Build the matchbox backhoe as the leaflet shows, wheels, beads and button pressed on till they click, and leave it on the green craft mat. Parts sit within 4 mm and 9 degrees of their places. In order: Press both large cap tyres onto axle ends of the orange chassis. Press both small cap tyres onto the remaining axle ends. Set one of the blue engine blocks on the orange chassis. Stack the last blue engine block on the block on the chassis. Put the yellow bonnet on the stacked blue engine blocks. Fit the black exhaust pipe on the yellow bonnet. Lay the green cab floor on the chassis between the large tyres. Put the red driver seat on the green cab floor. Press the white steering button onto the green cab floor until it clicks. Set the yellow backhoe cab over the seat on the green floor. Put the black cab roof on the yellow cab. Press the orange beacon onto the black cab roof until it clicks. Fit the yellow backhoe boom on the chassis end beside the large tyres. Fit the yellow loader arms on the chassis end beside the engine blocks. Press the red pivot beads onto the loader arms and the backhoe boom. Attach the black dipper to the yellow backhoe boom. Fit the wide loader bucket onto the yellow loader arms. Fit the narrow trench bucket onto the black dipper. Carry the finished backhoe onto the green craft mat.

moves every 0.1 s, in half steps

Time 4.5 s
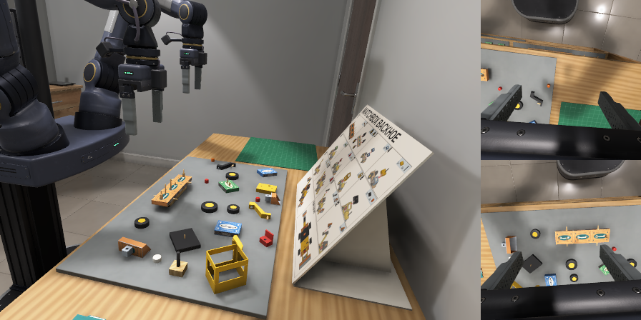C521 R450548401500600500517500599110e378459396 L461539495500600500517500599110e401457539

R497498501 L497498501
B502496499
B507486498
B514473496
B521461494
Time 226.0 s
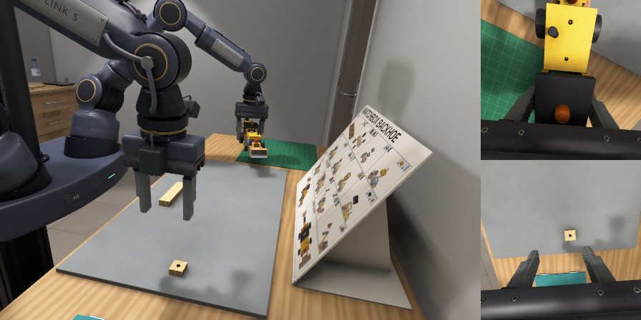C521 R473569348500600504598501479062e403475351 L513580498500600500401500485067e445482487

L544498568501492498500
L544498568501490498500
L542498568500490500500
L542500568500492500500
L541498565501492498500
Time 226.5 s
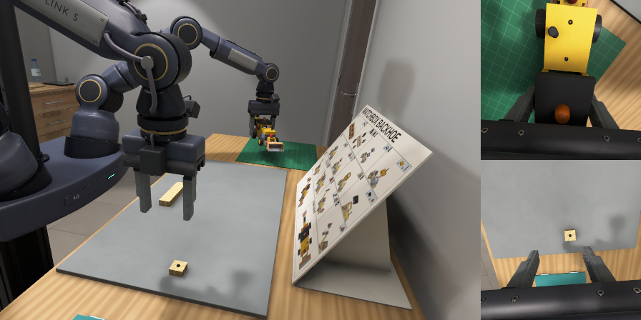C521 R473569348500600504598501479062e403475351 L526580519499600500403499476067e455494494

L538498560501492498500
L533498552501492498500
L525498543500494500500
L520498533500496500500
L513500524501496498500
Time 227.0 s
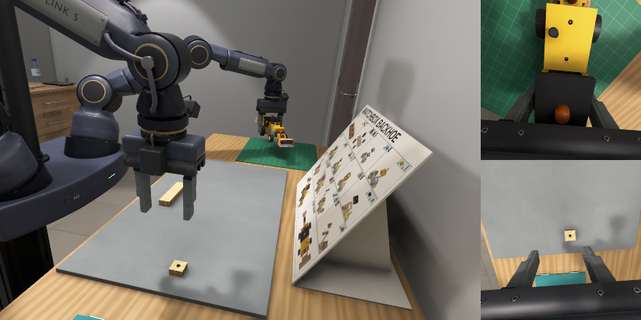C521 R473569348500600504598501479062e403475351 L534580531500600500405500470067e462507501

L507504515
L502510507
L500520500
L498528499
L498532499
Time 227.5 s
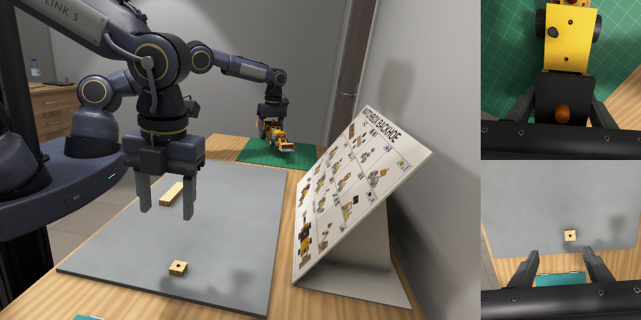C521 R473569348500600504598501479062e403475351 L535586533500600500405500469067e464511503

L498534499
L498532499
L498528499
L498522499
L496516499
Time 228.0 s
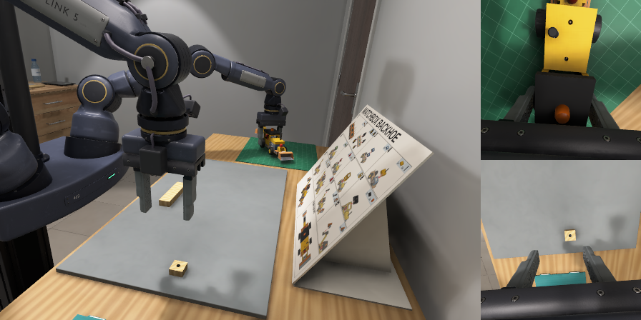C521 R473569348500600504598501479062e403475351 L535594533500600500405500469067e465514503

L496510499
L498506499
L498504499
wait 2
L498502499500500500519
hold
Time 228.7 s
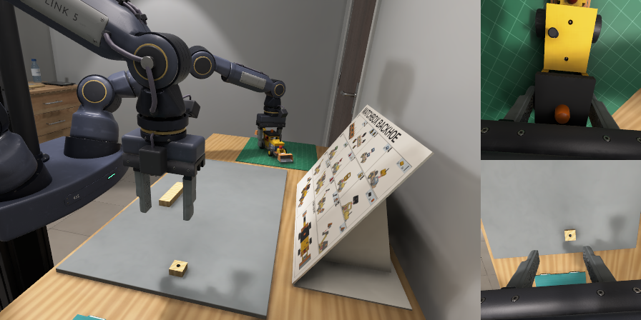C521 R473569348500600504598501479062e403475351 L535595533500600500405500469067e465515503

hold
hold
hold
hold
L498492499
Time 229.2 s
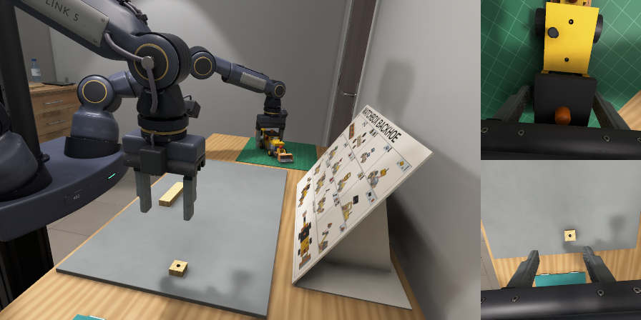C521 R473569348500600504598501479062e403475351 L535595533500600500405500469086e465516503

L498486499
L498472499
L498458499
L496448499
L498442499
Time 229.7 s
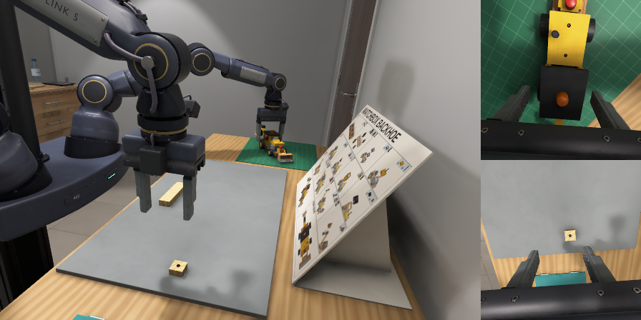C521 R473569348500600504598501479062e403475351 L535587533500600500405500469086e464512503

L498442499
L496444499
L496444499
L498446499
L498456499
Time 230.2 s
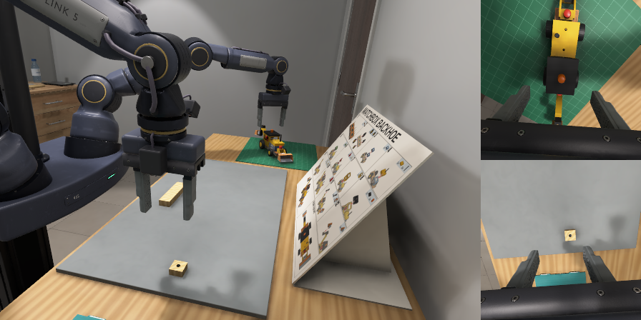C521 R473569348500600504598501479062e403475351 L535572533500600500405500469086e462509503

L498468499
L496482499
hold
hold
hold
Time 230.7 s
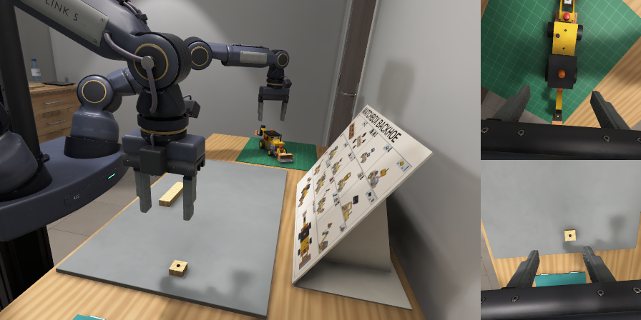C521 R473569348500600504598501479062e403475351 L535568533500600500405500469086e462508503

hold
hold
hold
hold
hold
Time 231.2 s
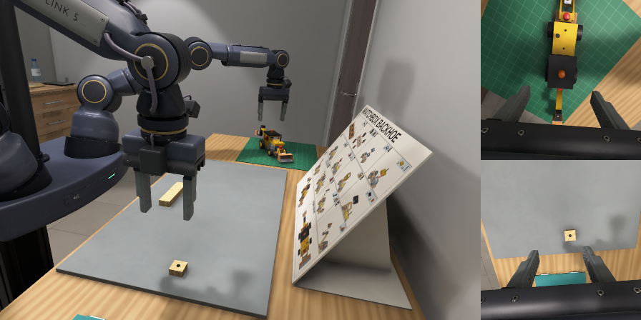C521 R473569348500600504598501479062e403475351 L535568533500600500405500469086e462508503

done
